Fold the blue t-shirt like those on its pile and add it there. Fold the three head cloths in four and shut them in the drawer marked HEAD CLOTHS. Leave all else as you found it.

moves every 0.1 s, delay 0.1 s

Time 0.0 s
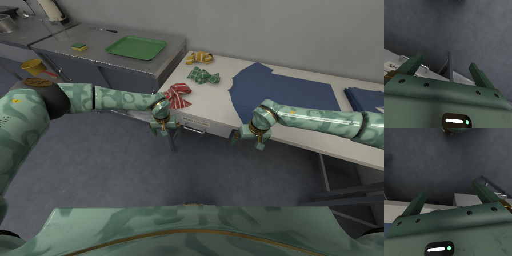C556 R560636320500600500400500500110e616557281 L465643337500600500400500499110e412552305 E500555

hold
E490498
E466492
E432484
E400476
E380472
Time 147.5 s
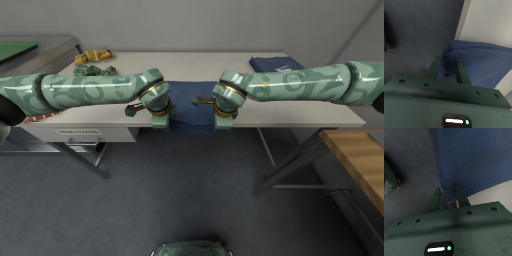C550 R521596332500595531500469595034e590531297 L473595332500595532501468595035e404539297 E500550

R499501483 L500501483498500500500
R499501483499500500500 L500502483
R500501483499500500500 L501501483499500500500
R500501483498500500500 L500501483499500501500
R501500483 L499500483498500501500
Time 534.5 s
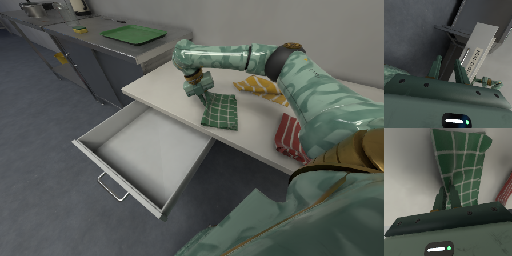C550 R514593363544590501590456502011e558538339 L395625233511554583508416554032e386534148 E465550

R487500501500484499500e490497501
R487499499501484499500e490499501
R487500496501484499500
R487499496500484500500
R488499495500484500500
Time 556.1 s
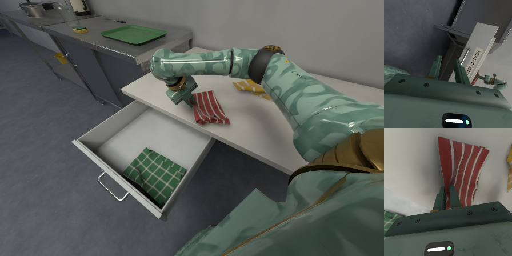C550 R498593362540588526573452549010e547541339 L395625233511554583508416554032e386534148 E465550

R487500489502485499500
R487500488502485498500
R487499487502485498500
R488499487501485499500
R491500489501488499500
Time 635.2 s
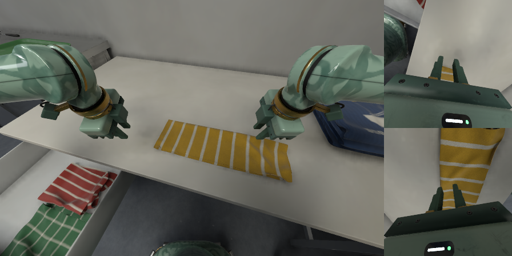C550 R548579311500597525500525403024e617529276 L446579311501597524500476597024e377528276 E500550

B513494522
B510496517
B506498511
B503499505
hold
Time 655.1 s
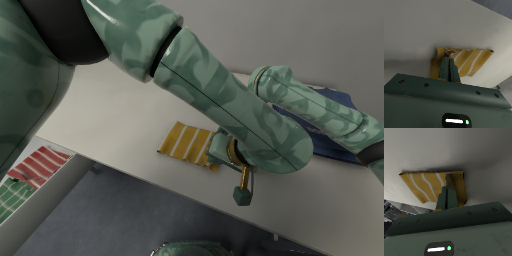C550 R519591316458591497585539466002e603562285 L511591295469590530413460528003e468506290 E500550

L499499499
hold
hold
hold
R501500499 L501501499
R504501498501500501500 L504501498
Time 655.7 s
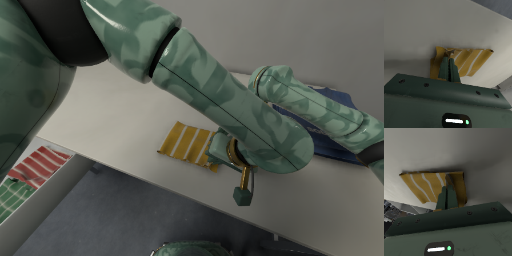C550 R519591316458591497585539465002e604562284 L511591294469590530413460528003e468506290 E500550

R506502498501500502500 L506502497500500501500
R507502497501500502500 L507503496500500502500e510508499
R507502498501500502500 L506503497500499502500e508509500
R505502499 L505502497e505509502
R502502499 Le502506502
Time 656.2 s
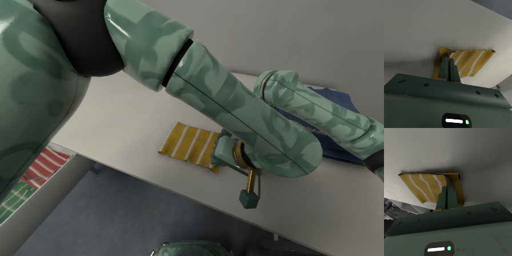C550 R523592315455589498584542466002e607564281 L515593294466589530413458527003e471510290 E500550

hold
hold
R501499500 L500500499
R501499500500501500518 L500500499500500500518
L500499499
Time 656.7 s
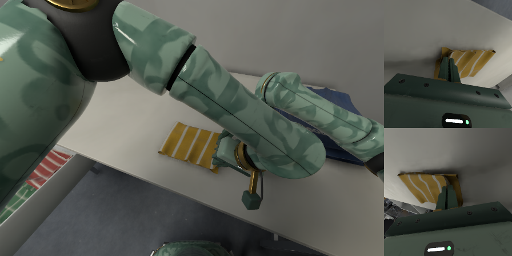C550 R523593315455589498584542466002e607564280 L515593293466589530413458527003e471510290 E500550

hold
R499499499
hold
hold
R500499500
hold
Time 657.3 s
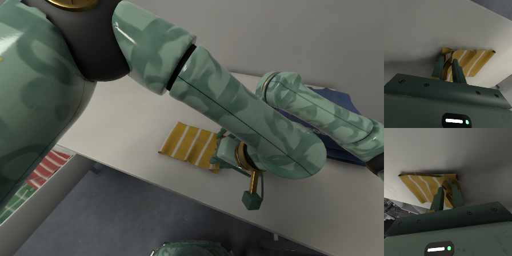C550 R523593315455589499584542465020e607564280 L515593293466589530413458527021e471510290 E500550

hold
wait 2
R504499498 L504499498e502503500
R508499496 L508498497e505506500
R513498494500499500500 L513498495e508511500
R517497493500499499500 L517497494500501499500e509513500
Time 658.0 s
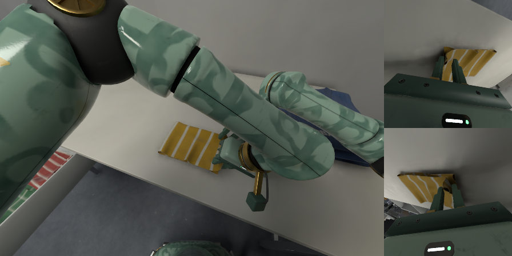C550 R526592314455589498584542466020e610563278 L518592292466589530413458527021e473512290 E500550

R518494493499500497500 L518493494499501497500e506509500
R516491493498499494500 L516490493498501495500e501504501
R512487495497499493500 L512487494498500493500e496499502
R509483497497499493500 L507484495498500492500
R506481499497499493500 L504482495497501493500
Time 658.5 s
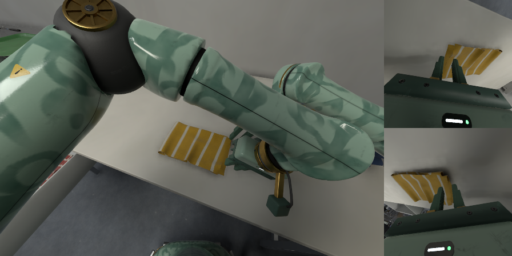C550 R534587311463593495588533465020e613556278 L526587289475593527410468529021e473514291 E500550

R504481501498499493500 L502481496497501494500
R503485502498500494500 L501485497498501495500
R501489501499500496500 L500489498499500497500
R500493500 L500494498
L500497499500500499500
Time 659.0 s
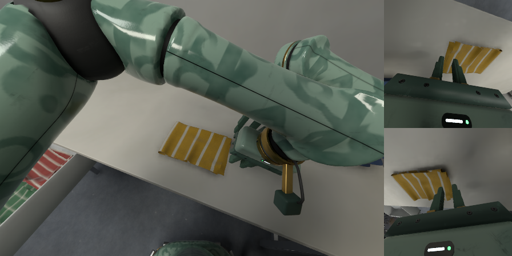C550 R535580312471596492591524465020e611549282 L526580288483595524408475531021e468511292 E500550

hold
R500500500 L500500500500500500500
hold
hold
hold
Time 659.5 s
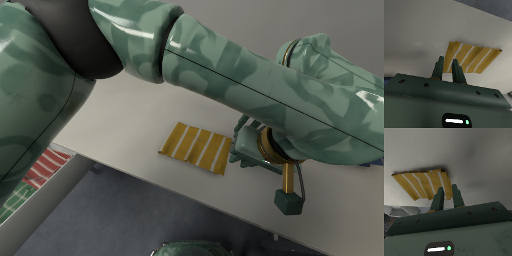C550 R535580312471596492591524465020e611548282 L527580288483596524408476531021e468511292 E500550

R499500499
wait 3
R498498501500500499524 L492495499499502500530
R497495503 L482490499498504499500
R493492505500500498500 L470485501496507498500
R491491506500500497500 L463481502495509498500e454496513
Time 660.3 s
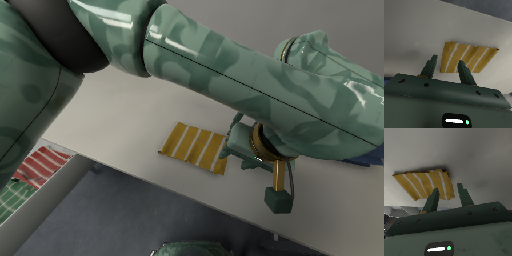C550 R534579313473596492591523465044e609547284 L519576288486596522410478537051e459509295 E500550

R489491506500500497500 L459481502495509498500e450498511
R487492506501500497500 L458483502494509498500e447500508
R486494506501500497500 L457485503494510499500e446505506
R484497505500500496500 L455488503494511499500
R482498505500500496500 L455492504495511499500
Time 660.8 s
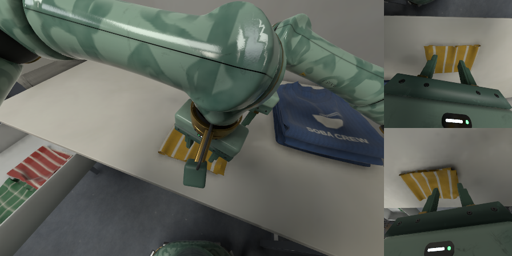C550 R527575317479597492592517465044e601542291 L497568289494599515418487555051e431510299 E500550

R480499505501500496500 L454493505496511500500
R478500504502500496500 L454494506497511500500
R475500504502500496500 L455495508497511500500e449518489
R472500504501500496500 L455496509497511500500
R471501504501500496500 L454497509497511500500
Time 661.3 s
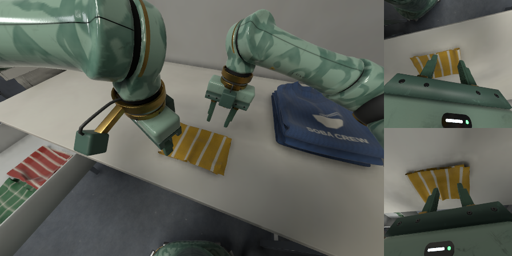C550 R514575319487599494593510465044e587539298 L473565293498600509431492572051e403518293 E500550

R470501503501500496500 L454497510497511500500
R470500503501500496500 L455497510497512500500
R470501502501500496500e466498508 L455497510497512500500
R470501501502500496500 L455498510497511500500
R471502500502499496500 L454499511498512500500
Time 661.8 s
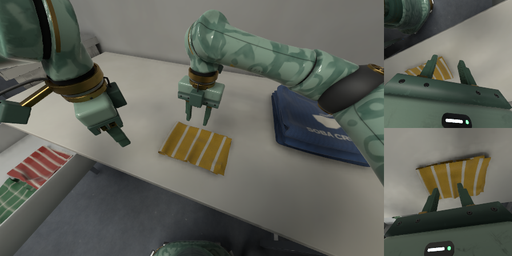C550 R498576321495600495594503466044e569536303 L449564299501600504447497585051e381526279 E500550

R471504499501500496500 L454498512498513501500
R472508499501500496500 L454498512498514502500e479515476
R472510499501500496500 L455499512499514501500e482513476
R472513499501500496500 L455500513499514501500e484504475
R472513498501500496500 L456499513499513502500
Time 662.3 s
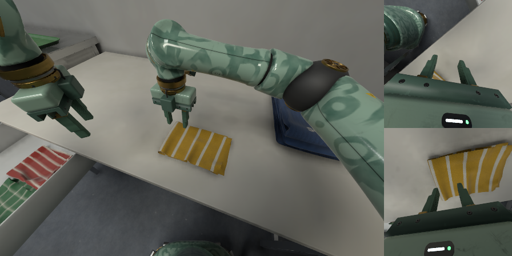C550 R483581321503600496594496466044e550535303 L425563305502600501470500596051e369532265 E500550

R477512498501500497500 L464499511499511502500
R484509498501500498500 L475500508500508501500
R492505499 L487499504
L495499501500502501500
hold
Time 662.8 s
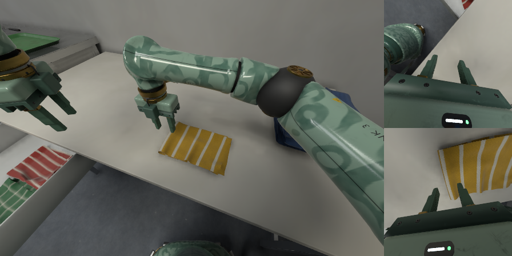C550 R475585321507600497594493466044e541537302 L414563309500600500483500598051e367533260 E500550

L501500500500500500500
hold
hold
R501504500
R502509500
R504515501
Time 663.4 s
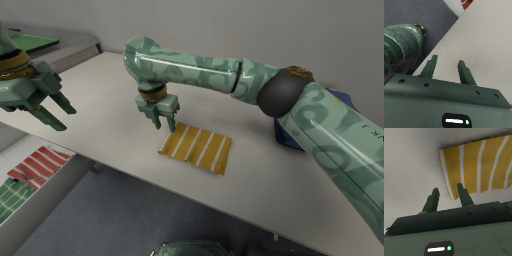C550 R476586321506600497594493466044e541538302 L414563309500600500483500598051e367533260 E500550

R505519501
R504517501
R503512500
R501506499
hold
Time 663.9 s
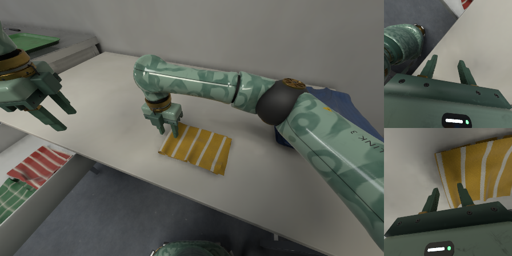C550 R478594321507600497594493466044e543544302 L414563309500600500483500598051e367533260 E500550

hold
hold
R500502500
R500508500
R501510499
R501509499
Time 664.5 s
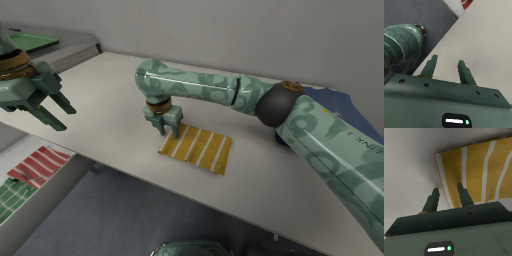C550 R477597321507600497594493466044e543546302 L414563309500600500483500598051e367533260 E500550

R500506500
R500504500
R500504499
R500503499
hold
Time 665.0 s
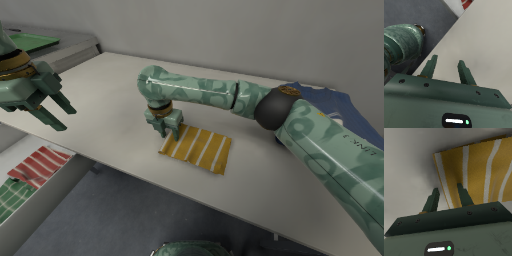C550 R477599322506600498594494466044e543547302 L414563309500600500483500598051e367533261 E500550

hold
R500502499
hold
hold
R500502499500500499492
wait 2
R500502500499500500492
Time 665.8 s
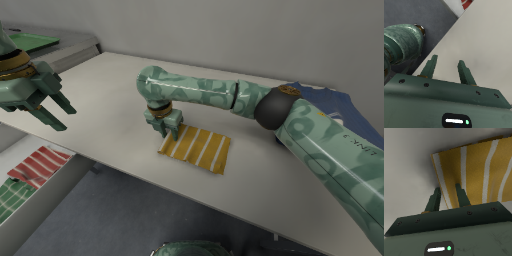C550 R478599321507600498594493466036e543546302 L414563309500600500483500598051e367533261 E500550

hold
R500502500500500500492
hold
R501503499500500500492
hold
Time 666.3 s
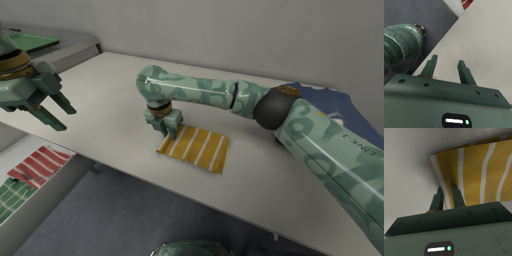C550 R477599322507600498594493466015e543546302 L414563309500600500483500598051e367533261 E500550

R501502499500500500493
hold
hold
hold
R501503500500500500495
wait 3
R501502499
hold
hold
R500500500499500499500
R498497501498500497500
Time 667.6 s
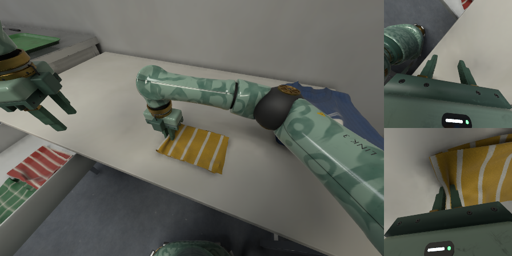C550 R477599321507600498594493466012e542546302 L414563309500600500483500598051e367533261 E500550

R496492502497500494492
R495488503497500492500
R495489503498500493496
R496492502499500495500
hold
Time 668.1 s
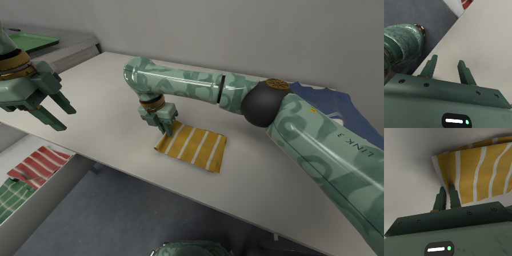C550 R475595323518598493592481467009e532541299 L414563309500600500483500598051e367533260 E500550

hold
R500499499500500500496
hold
hold
hold
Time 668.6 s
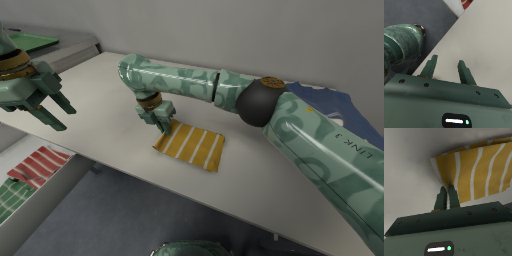C550 R475594323519598493592479467008e531540299 L414563309500600500483500598051e367533260 E500550

R501500500500500500497
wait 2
R500499499
B501501500
B503506500
B506514500
B509521500
B512527500
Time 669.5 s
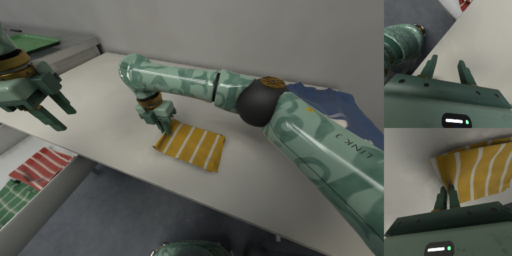C550 R475594323519598493592479467008e531540299 L414563309500600500483500598051e367533261 E500550

B515533500
B517538500
B518543500
B520546500
B521547499
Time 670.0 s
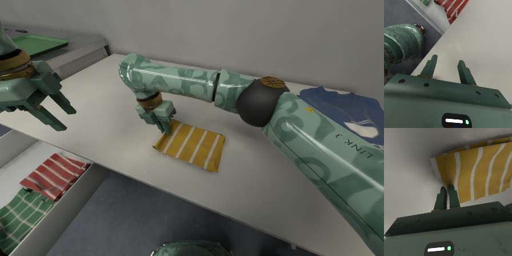C550 R475594323519598493592479467008e531540299 L414563309500600500483500598051e367533261 E500550

R500500500 B521547499
B521547500
B520545500
B518542500
B517537500
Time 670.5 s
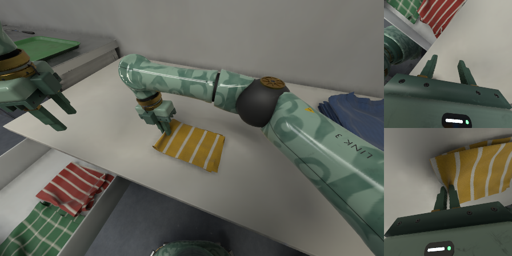C550 R475594323520598493592479467008e531540299 L414563309500600500483500598051e367533260 E500550

B515532500
B512527500
B508520500
B505512500
B502505500
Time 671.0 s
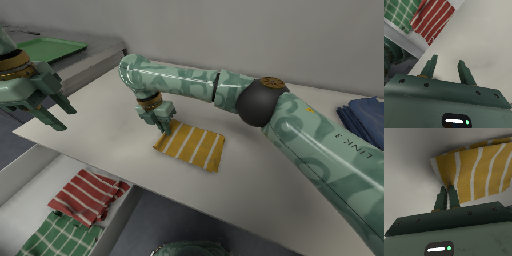C550 R475594323520598493592479467008e531540299 L414563309500600500483500598051e367533260 E500550

hold
hold
hold
hold
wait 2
R501499500
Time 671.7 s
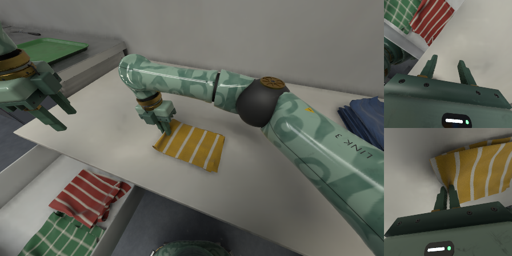C550 R475594323519598493592479467008e531540299 L414563309500600500483500598051e367533260 E500550

R502499500 B500500501
R503499500 B500500503
R503500500500501500500 B500501504
R504500500 B500501504
R505500500500501500500 B500501505
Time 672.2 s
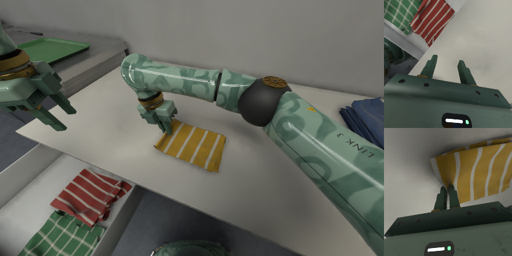C550 R476594323519598492592479466008e533540300 L414563309500600500483500598051e367533260 E500550

R507499500500501500500 B500500506
R507499500500502500500 B500500507
R508499500500502500500 B500501508
R509499501500502500500 B500501508
R510499501500502500500 B500501509
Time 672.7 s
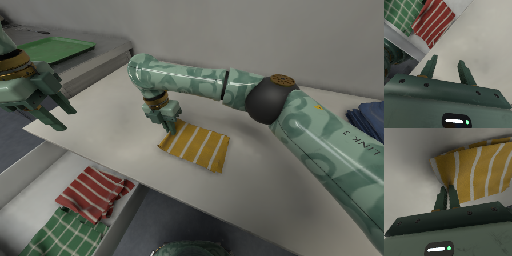C550 R480594324519598492591479463008e537540301 L414563309500600500483500598051e367533260 E500550

R512499501500502500500 B500501511
R512499501500502500500 B500501512
R512500501500502500500 B500502512
R513500501500503500500 B500502513
R514500501500503499500 B500501514
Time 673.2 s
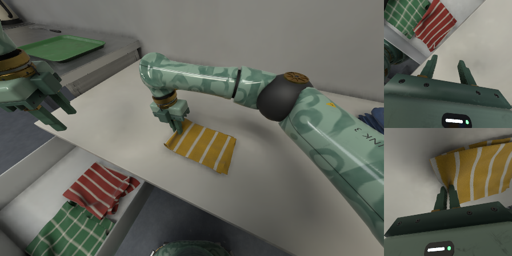C550 R487594324518598491589480459008e544540303 L414563309500600500483500598051e367533260 E500550

R515499500500503499500 B500501515
R516499500500503500500 B500502515
R516499500500503500500 B500502516
R517500500499503500500 B500502517
R518500499499504500500 B500502517
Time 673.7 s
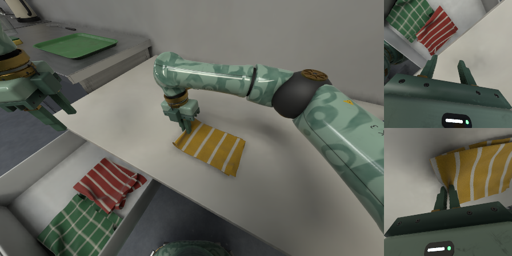C550 R495594325518598490587479454008e552539304 L414563309500600500483500598051e367533260 E500550

R519499499500504500500 B500502518
R520499500500504500500 B500502519
R520499499500504500500 B499502520
R520499499500504500500 B499502520
R521499498500504500500 B500502521
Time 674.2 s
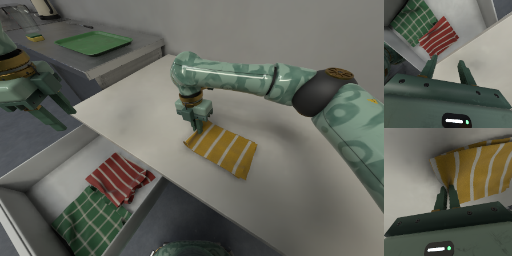C550 R506594324517598489583480448008e563538304 L414563309500600500483500598051e367533260 E500550

R522500498500504499500 B500502521
R522500498500504499500 B500502522
R523499497499504500500 B500503522
R523499497499505500500 B500503523
R523499497500505500500 B500502523
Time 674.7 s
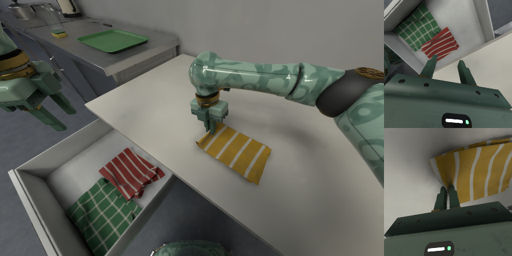C550 R518594323516598487578479441008e575538302 L414563309500600500483500598051e367533260 E500550

R524499496500505500500 B500502523
R525500495500505500500 B500503524
R524500494500504499500 B500503525
R524499494500504499500 B500503525
R525499494499505500500 B500502525
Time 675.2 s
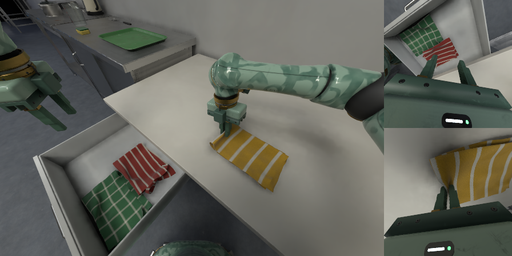C550 R531594321515598486573479435008e588537298 L414563309500600500483500598051e367533260 E500550

R525499494499505500500 B500502525
R525499493500505500500 B499503525
R524499492500505500500 B499503525
R524499491500505500500 B500503525
R525500492500506500500 B500503526
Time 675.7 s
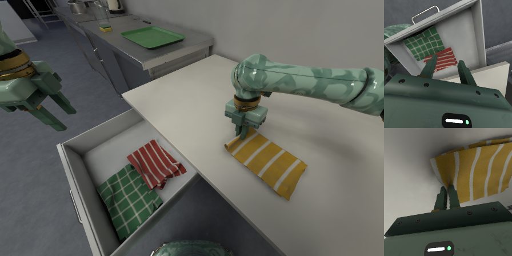C550 R544594317513598485567480428008e600536292 L414563309500600500483500598051e367533261 E500550

R525500491500506499500 B500503526
R524499490500505499500 B500502526
R524499490499505500500 B500502525
R524500490499505500500 B500503525
R524500489500505500500 B500503526
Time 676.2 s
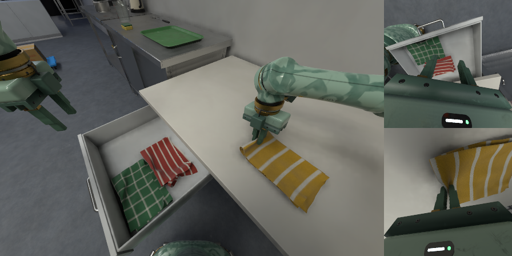C550 R557594312512598483559479422008e611536283 L414563309500600500483500598051e366533260 E500550

R523499488500505500500 B500503526
R523499488500505500500 B500503525
R523499488500505499500 B500503525
R522500488500505499500 B499502525
R522500487499505500500 B499502525
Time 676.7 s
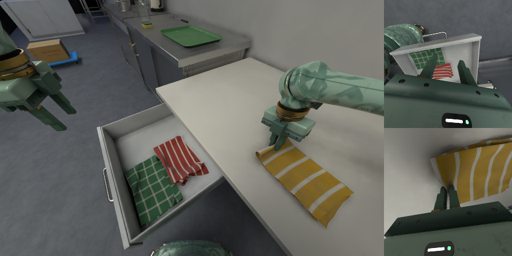C550 R569594306511598483551480417008e621536272 L414563309500600500483500598051e367533260 E500550

R522500486499505500500 B500503524
R521499487500504500500 B500503524
R519499487500504500500 B500502524
R519499486500505500500 B500502524
R519500486500505500500 B500503523
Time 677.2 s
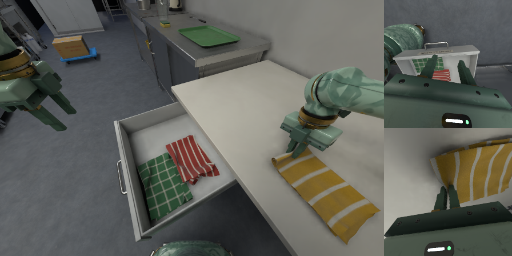C550 R580594299509598482544480412008e628537260 L414563309500600500483500598051e367533260 E500550

R519500487500504499500 B500503522
R518499487499504499500 B500502522
R518499487499505500500 B500502521
R517500486500504500500 B500502521
R515500486500504500500 B500502520
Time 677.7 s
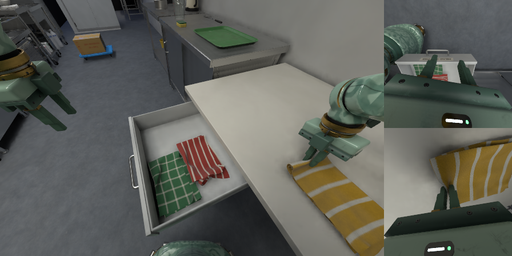C550 R590594292507598481537479409008e633537248 L414563309500600500483500598051e367533260 E500550

R515499487500504500500 B500502520
R515499487500504500500 B500502519
R514500487500503500500 B500502519
R513500488500503500500 B500502518
R512499488500504500500 B500502517
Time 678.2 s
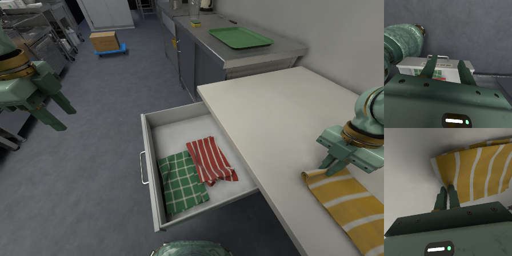C550 R597594285506598480530480407008e635538236 L414563309500600500483500598051e367533260 E500550

R512499488500504499500 B499502516
R512500488499503499500 B499502516
R511500489499502500500 B500502515
R510500490500503500500 B500501514
R509500490500503500500 B500501513
